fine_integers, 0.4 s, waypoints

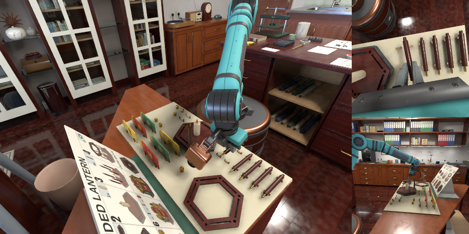R 745 311 77, -34 5 -94, 15 99 0, 13. Base. Camera 1198 474 546, -59 -55 -58, -65 76 -5
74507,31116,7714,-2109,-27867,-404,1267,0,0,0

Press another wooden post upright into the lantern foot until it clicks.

75374,26918,16249,2199,-32089,-75,0,2,0,0
